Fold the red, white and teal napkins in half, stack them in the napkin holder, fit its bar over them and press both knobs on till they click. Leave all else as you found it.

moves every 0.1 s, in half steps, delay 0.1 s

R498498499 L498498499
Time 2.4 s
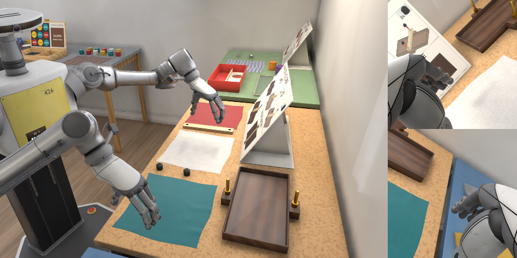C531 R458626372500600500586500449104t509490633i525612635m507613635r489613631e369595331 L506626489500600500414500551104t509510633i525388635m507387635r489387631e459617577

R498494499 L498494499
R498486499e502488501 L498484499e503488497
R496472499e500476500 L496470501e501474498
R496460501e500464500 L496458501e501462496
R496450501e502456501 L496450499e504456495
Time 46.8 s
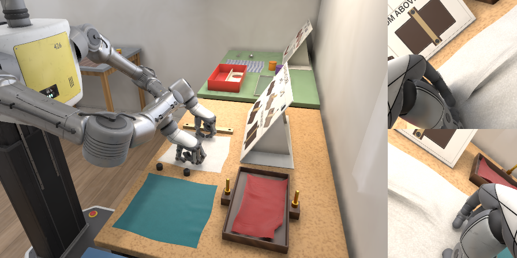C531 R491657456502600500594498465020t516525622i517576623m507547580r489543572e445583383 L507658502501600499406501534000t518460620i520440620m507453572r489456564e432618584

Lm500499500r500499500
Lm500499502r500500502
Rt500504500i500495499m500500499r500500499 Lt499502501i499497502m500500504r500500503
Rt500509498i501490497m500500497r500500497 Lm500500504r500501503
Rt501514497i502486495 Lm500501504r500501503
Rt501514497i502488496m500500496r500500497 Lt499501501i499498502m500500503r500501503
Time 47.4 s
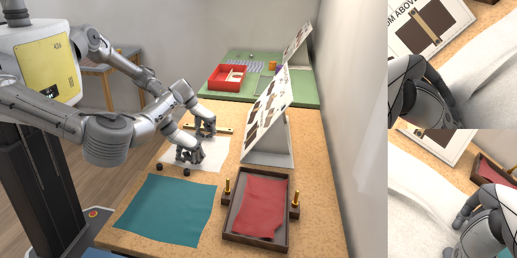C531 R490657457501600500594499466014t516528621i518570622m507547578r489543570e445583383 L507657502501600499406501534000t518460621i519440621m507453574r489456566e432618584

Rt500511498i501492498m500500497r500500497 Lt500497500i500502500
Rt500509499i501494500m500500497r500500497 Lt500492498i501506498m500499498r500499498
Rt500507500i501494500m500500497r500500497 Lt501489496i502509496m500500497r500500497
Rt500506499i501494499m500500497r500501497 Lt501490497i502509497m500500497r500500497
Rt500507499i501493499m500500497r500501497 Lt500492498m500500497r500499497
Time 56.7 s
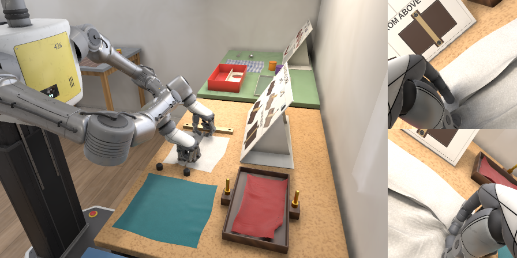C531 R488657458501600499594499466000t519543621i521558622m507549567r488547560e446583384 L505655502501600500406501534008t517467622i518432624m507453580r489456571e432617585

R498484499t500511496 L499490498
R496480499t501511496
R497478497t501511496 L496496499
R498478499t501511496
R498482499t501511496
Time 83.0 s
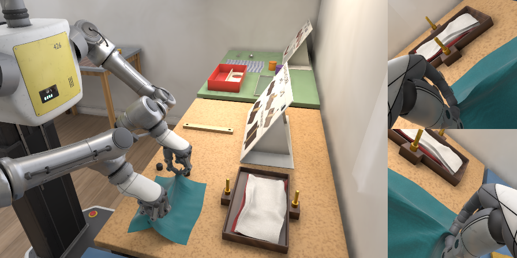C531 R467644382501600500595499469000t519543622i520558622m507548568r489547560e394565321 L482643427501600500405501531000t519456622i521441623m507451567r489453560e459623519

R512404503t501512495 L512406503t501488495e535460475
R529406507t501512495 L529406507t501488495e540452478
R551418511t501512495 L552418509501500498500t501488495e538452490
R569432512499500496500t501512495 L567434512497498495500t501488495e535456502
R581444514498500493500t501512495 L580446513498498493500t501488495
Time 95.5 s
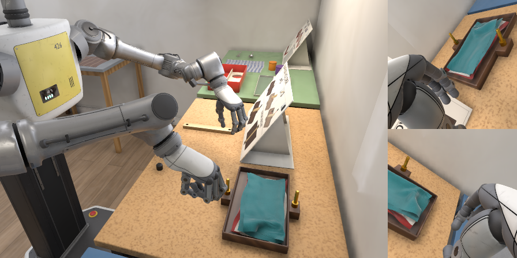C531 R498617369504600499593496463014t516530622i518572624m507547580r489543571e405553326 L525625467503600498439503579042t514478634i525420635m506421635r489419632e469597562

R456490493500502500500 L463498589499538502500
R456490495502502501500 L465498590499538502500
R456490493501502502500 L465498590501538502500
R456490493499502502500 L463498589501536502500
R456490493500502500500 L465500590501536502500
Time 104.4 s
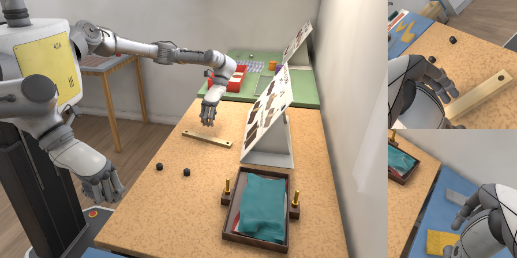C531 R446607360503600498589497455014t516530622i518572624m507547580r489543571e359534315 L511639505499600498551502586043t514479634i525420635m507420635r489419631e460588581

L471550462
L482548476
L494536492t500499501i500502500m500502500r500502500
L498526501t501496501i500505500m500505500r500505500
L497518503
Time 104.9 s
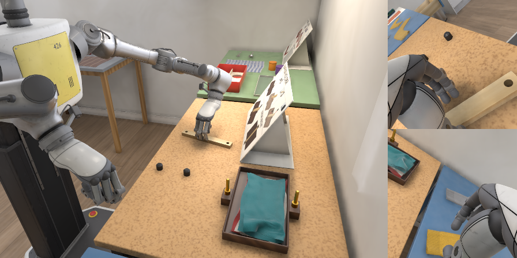C531 R446607360503600498589497455014t516530622i518572624m507547580r489543571e359534315 L505651497499600499551501586043t514478634i525420635m507420635r489419631e460595578

L498508501t501495500i500505500m500505500r500505500
Lt501495500i500505500m500505500r500505500
Lt501495500i500505500m500505500r500505500
Lt501495500i500505500m500505500r500505500
Lt500500499i500502500m500501500r500505500
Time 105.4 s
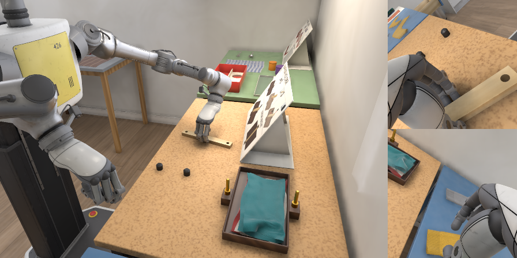C531 R446607360503600498589497455014t516530622i518572624m507547580r489543571e359534315 L505653497499600499551501586028t515472635i525428635m507427635r489427631e459596577

Lt501489497i499505499m500502499r500503500
Lt502478493i499510497m500505498
Lt503469490i498514495m500507497r500504499
Lt503471491i498515495m500508497
Lt503472491i498516495r500505498
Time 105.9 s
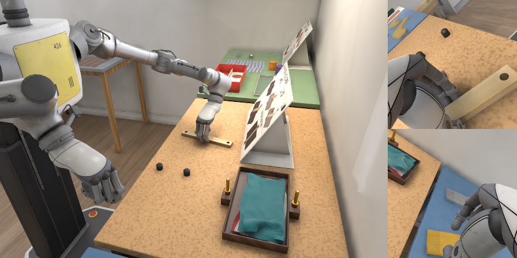C531 R446607360503600498589497455014t516530622i518572624m507547580r489543571e359534315 L505653497499600499551501586025t515470634i525429635m507429635r489429632e459596577

L498496499t503473491m499509497
L498486499t502472490
L498470501t502472490
L498452501t502472490m500508497r500504499
L498436501t502472490e512466508
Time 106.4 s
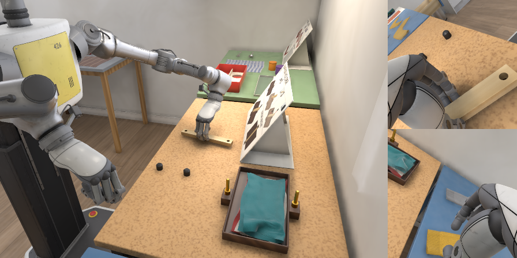C531 R446607360503600498589497455014t516530622i518572624m507547580r489543571e359534315 L505650497499600499551501586024t515470634i524429635m506429635r489430631e459595578

L498416499t502472490
L494402492t502472490
L484408470t502472490
L474424448499496502500t502472490
L483450424499494502500t502472490
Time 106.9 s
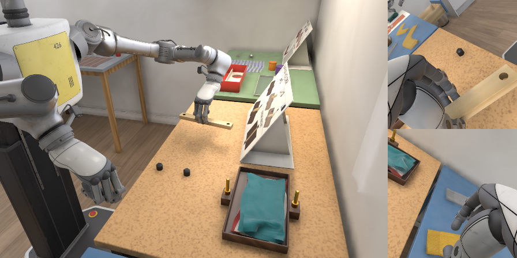C531 R446607360503600498589497455014t516530622i518572624m507547580r489543571e359534315 L504629494499600499550501586024t515470634i524429635m506429635r489430631e463585580

L496474407500492500500t502472490
L513490400498492499500t502472490
L526496399498492499500t502472490
L531498401498494499500t502473490
L533498403498494499500t502473490
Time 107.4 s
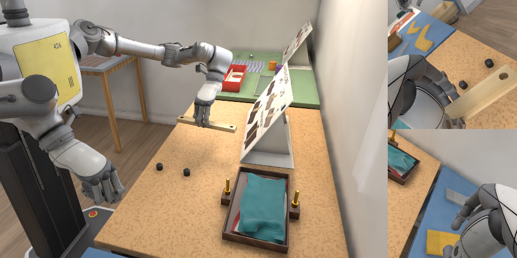C531 R446607360503600498589497455014t516530622i518572624m507547580r489543571e359534315 L505622470499600499544502590024t515470634i524429635m506429635r489430631e473586563

L535498404499494498500t501473490
L537500404499492498500t501473491
L542502406499492498500t501473491
L549504410499494498500t501473491
L556506416499496498500t501473491
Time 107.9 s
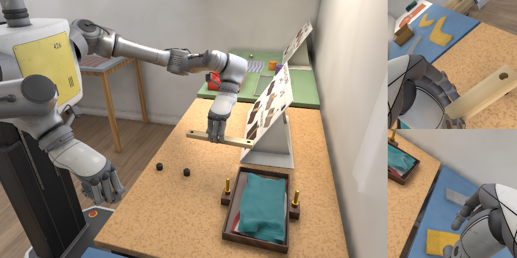C531 R446607360503600498589497455014t516530622i518572624m507547580r489543571e359534315 L515622443498600499539502592024t515470634i524429635m506429635r489430631e481586538

L561508422499496498500t501473491
L557508435499496498500t501473491
L546508449499496498500t501472491
L535506467t501472491
L523504478t501472491
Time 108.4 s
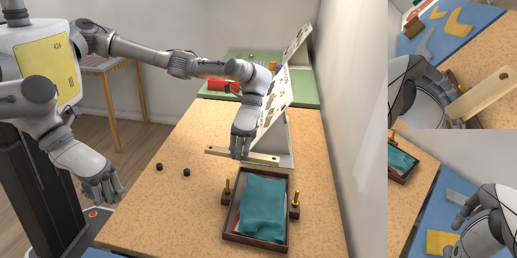C531 R446607359503600498589497455014t516530622i518572624m507547580r489543571e359534315 L530624423498600499536502593025t515470634i524429635m506429635r489430631e484580511

L511500491t501472490
Lt501472490
L499498504t501472490
Lt501473491r500505498
Lt500473491
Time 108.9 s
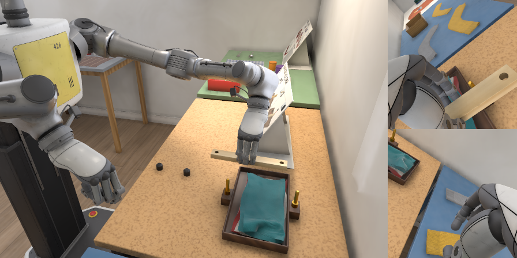C531 R446607360503600498589497455014t516530622i518572624m507547580r489543571e359534315 L533625420499600498535502594024t515470634i524429635m506429635r489430631e484578505

L499498504500498500500t500473491 B500501499
L498498506t500472491r500504499 B500502497
L499498510500498500500t500472491 B501504495
L498496514500496500500t500472490 B501505493
L499498516t500472490m500507498 B501507490
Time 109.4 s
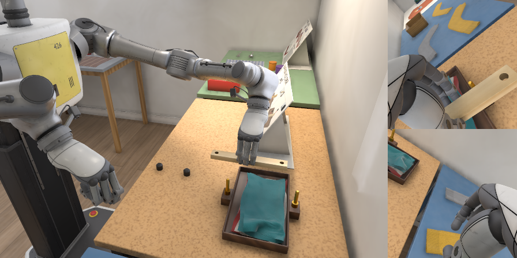C531 R445607359503600498589497454014t516530622i518572624m507547580r489543571e358534316 L533625420499600498535502594025t515470634i524429635m506429635r489430631e485578505

L501498517498496499500t500472490 B501509488
L499498518500494500500t500472490 B501510487
L498498520500494500500t500473490e503500520 B501511485
L500496523500494500500t500473490 B502512483
L501496525500492500500t500473490 B502513482
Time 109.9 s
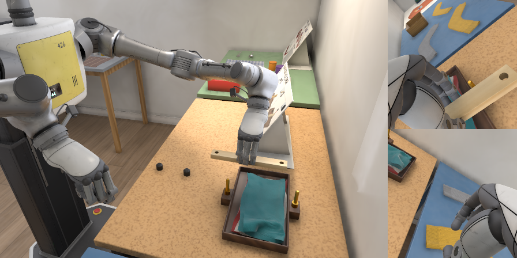C531 R442607360503600498586497450014t516530622i518572624m507547580r489543571e352534321 L533625420499600498535502594024t515470634i524429635m507429635r489430631e489580510

L501498525500492500500t500473491 B502514481
L500500527500492500500t500473491 B502515480
L500498529500492500500t499473491 B503515479
L500498529500492500500t499473491 B503516478
L500498527500490500500t499473491 B502516477
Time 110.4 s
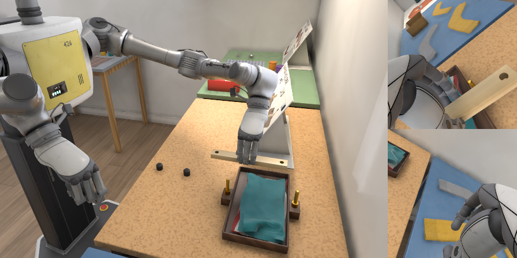C531 R437607361503600498583497444014t516530622i518572624m507547580r489543571e345534328 L533625420499600499535502594025t515470634i524429635m507429635r489430631e496582515

L502496528500490500500t499473491 B502516477
L500496529500492500500t499473491 B503516478
L500498529498492499500t499473491 B503517478
L502500530498492499500t499473491 B502516478
L502498530499492502500t499473491 B502515478
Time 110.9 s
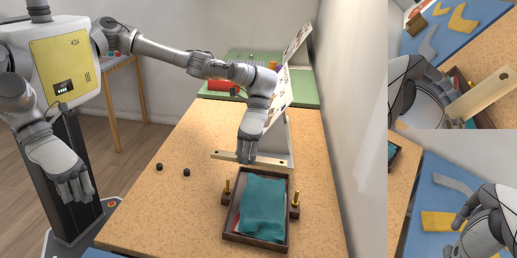C531 R431607362502600498577497437014t516530622i518572624m507547580r489543571e337534337 L533625420500600498535502594025t515470634i524429635m507429635r489430631e504584520

L501496525499492502500t499473491 B502515479
L500498523500492500500t499473491 B502515480
L501500523500492500500t499473491 B502514482
L501498523500494500500t499473491 B502512483
L500498521500494500500t499473491 B502511485
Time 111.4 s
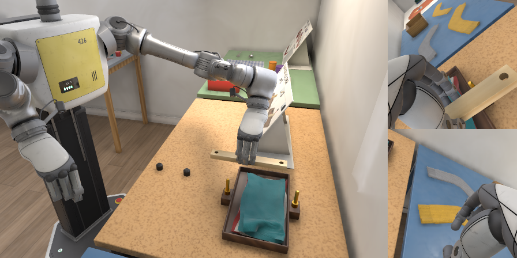C531 R426607364502600498572497431014t516530622i518572624m507547580r489543571e330534346 L533625420499600498535502594025t515470634i524429635m507429635r489430631e511586523

L499498516500494500500t499473491 B501510486
L500496515500496500500t499473491 B501509488
L500498515500496500500t499473491 B501507490
L500498513t498473491 B501505492
L500498508500498500500t498473491 B501504494
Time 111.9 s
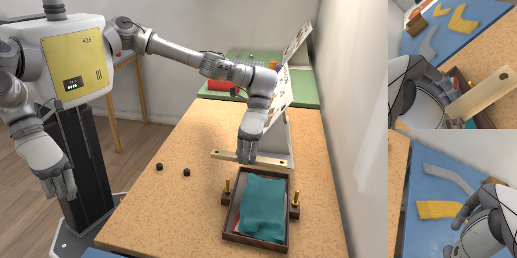C531 R423607365502600497569497428014t516530622i518572624m507547580r489543571e326534352 L533625420499600498535502594025t515470634i524429635m507429635r489430631e516587525

L498498506t498473491
Lt498473491i499515495 B500501499
Lt498473491r500505498
Lt498473491
L499496502t498473490
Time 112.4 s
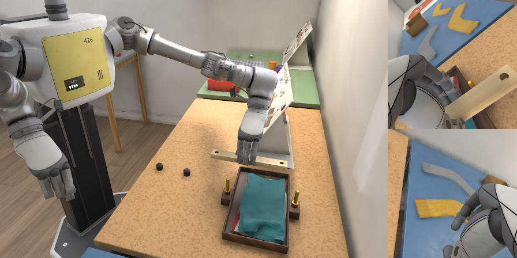C531 R422607365502600497568497427014t516530622i518572624m507547580r489543571e325534354 L533625420499600498535502594025t515470634i525430635m507429635r489430631e517587526

Lt498473490r500504499
Lt498473490
Lt498473490
Lt498473491
Lt498473491
Lt498473491
L500498500t498473491
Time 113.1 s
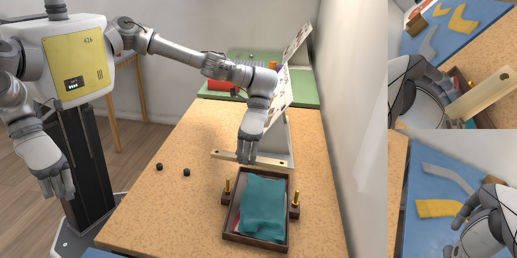C531 R422607365502600497568497427014t516530622i518572624m507547580r489543571e325534354 L533625420499600498535502594025t515470634i525430635m507429635r489429631e517587525

L506498485500498500500t498473491
L512498468t498473491
L518498447500496500500t498473491r500505498
L523500436501494498500t498473491
L519508441t498473491
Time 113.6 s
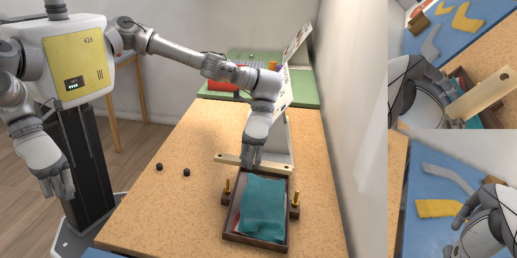C531 R422607365502600497568497427014t516530622i518572624m507547580r489543571e325534354 L536625413499600498534502594025t515470634i525430635m507429635r489430631e517586517

L516512455499496498500t498473491r500504499
L510514472t498473491
L507512483t498473491
L504508495t498473491
Lt498473491
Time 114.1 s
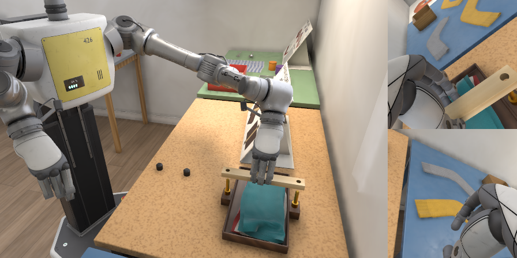C531 R422607365502600497568497427014t516530622i518572624m507547580r489543571e325534354 L540629401499600499531501595025t515470634i525430635m507429635r489430631e513584504

L499498504t498473491
Lt498473491
Lt497473491
Lt497473491
Lt497473491
Lt497473491
L501496504t497473491
Lt497473491
Lt497473491
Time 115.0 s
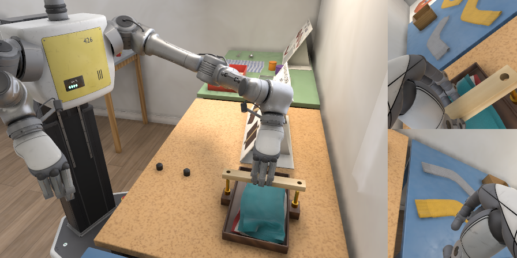C531 R422607365502600497568497427014t516530622i518572624m507547580r489543571e325534354 L541629401500600498531502595025t515470634i525430635m507429635r489430631e513584504

Lt497473491
L497500503t497473491
L497504503500502500500t497473491
L496508505t497473491
L497510503500502500500t497473491
L499510504t497473491
L499508504t497473491
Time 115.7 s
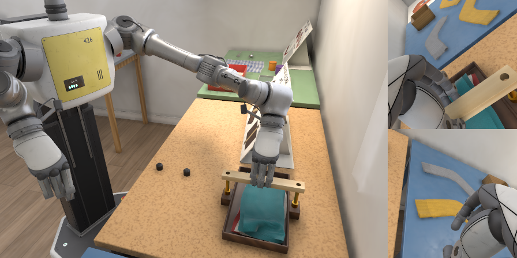C531 R422607365502600497568497427014t516530622i518572624m507547580r489543571e325534354 L540631401500600499532501595025t515470634i525430635m507429635r489430631e513585504

L499508504t497473491
L499508502t497473491
L499510502t497473491
L499510504t497473491
L499510504t497473491
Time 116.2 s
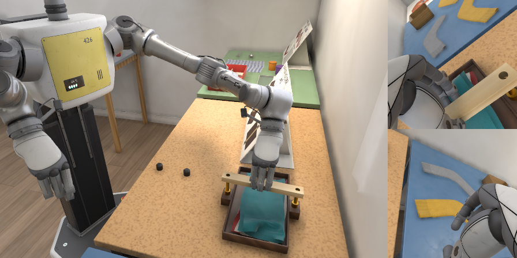C531 R422607365502600497568497427014t516530622i518572624m507547580r489543571e325534354 L540634401500600499532501595025t515470634i525430635m507429635r489430631e512586503

L499510504t497473491
L499510504t497473491
L499510504t497473491
L499510504t497473491
L499508504t497473491
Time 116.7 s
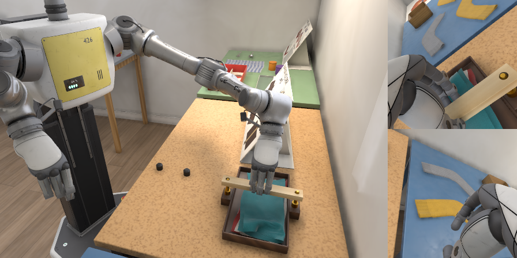C531 R422607365502600497568497427014t516530622i518572624m507547580r489543571e325534354 L540637401500600499532501595025t515470634i525430635m507429635r489430631e512588503

L499508504t497473491
L499510504t497473491
L499510504t497473491
L499508504t497473491
L499508504t497473491
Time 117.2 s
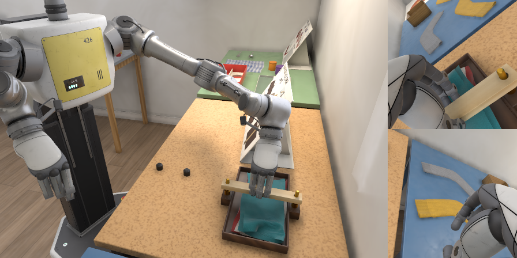C531 R422607365502600497568497427014t516530622i518572624m507547580r489543571e325534354 L540640401500600499532501595025t515470634i525430635m507429635r489430631e511589503

L499510504t496473491m499508497
L499506504t496473491
L499502504t496473491
Lt496473491
Lt496473491
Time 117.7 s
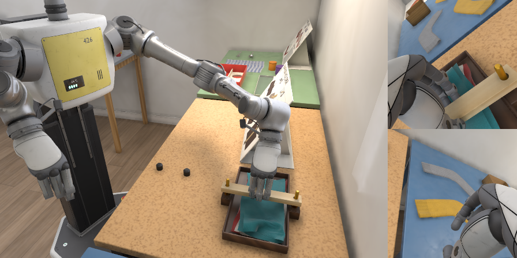C531 R422607365502600497568497427014t516530622i518572624m507547580r489543571e325534354 L540643401500600499532501595025t515470634i525430635m506429635r489430631e510590503

Lt496473491
Lt498486497i499508498m500504499r500502499
L499496504t500499500i500501500m500501500r500501500
L499494504t500501500i500499500m500499500r500499500
L501494504r500499500
L501492504t500500499i500499500m500499500r500499500
Lt500501500m500499500r500499500
L499488502t499505500i500496500m500495500r500495500
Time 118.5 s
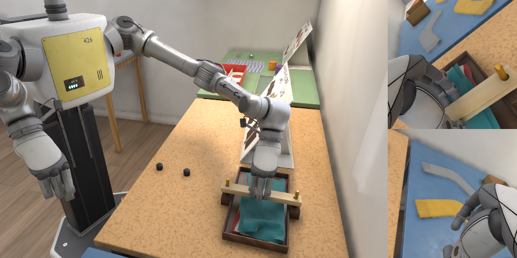C531 R422607365502600497568497427014t516530622i518572624m507547580r489543571e325534354 L540642402500600499532501595029t515472634i525427636m506427636r489428631e511590503

L499476502i500494499m500493499r500494500
L494462507m500495499
L486452513499498502500i499498500m500498500
L480458517499488502500r500499500
L476474518500474500500m500501500
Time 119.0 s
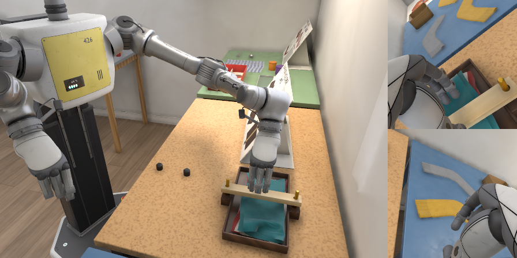C531 R422607365502600498568497427014t516530622i518572624m507547580r489543571e325534354 L539634403499600498530502595040t514477634i525421635m506421635r489422631e512588505

L473488519500464500500e507518546
L468496522500462500500
L466498523498462501500
L465498525498462501500
L465498527500462500500
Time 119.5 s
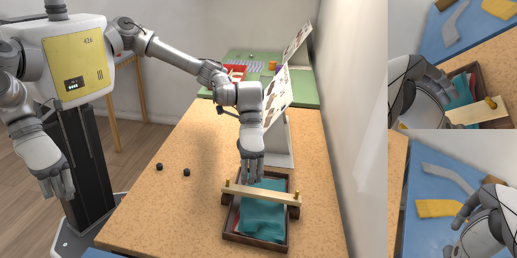C531 R422607365502600498568497427014t516530622i518572624m507547580r489543571e325534354 L531631408500600498498502600039t514477634i524422635m506422635r489421631e514593518

L463500527502462501500
L463500527499462502500
L464500525499462502500
L464498525500462500500
L463500527502462501500
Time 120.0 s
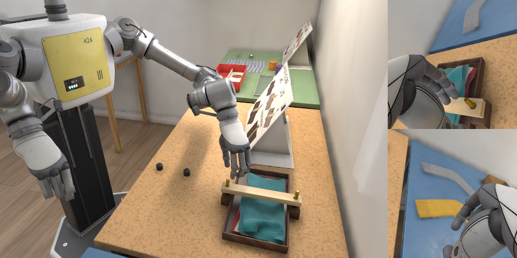C531 R422607365502600498568497427014t516530622i518572624m507547580r489543571e325535354 L521631414501600497462503593039t514477634i524422635m506422635r489421631e510603525

L463500527502462501500
L464500525502462501500
L465500525502462501500
L464500525502462501500
L463502527502462501500
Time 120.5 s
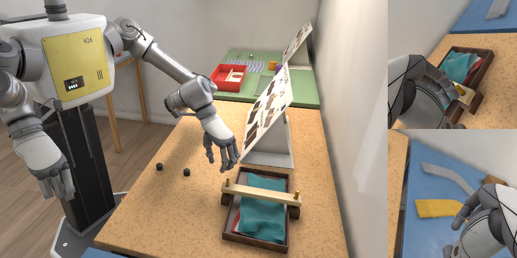C531 R422607365502600498568497427014t516530622i518572624m507547580r489543571e325535354 L512631421501600498432503573039t514477634i524422635m506422635r489421631e504611524

L463502527502462501500
L464504525502462501500
L464506525502462499500
L464506525502464499500
L464506523502466501500e490502476
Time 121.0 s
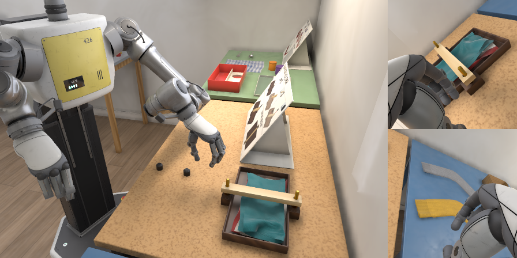C531 R422607365502600497568497427014t516530622i518572624m507547580r489543571e325535354 L502632427502600498410503544039t514477634i524422635m506422635r489421631e496620519

L461508520501468502500e569414485
L464510523504466501500e620336481
L470512531506462502500e603320464
L470512531503460503500e560348447
L466510530503460503500e532376441
